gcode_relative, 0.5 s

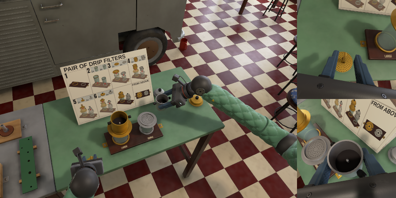R 776 70 139, 26 69 -67, 94 -35 0, 60. L 578 431 93, 72 -1 -70, -1 -100 0, 33. Base. Camera 178 324 945, 60 -19 -78, -23 -97 5

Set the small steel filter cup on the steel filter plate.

T1 G91 G1 X-54.4 Y76.7 Z18.8 A-1.8 B0.6 C-3.2 S52.6
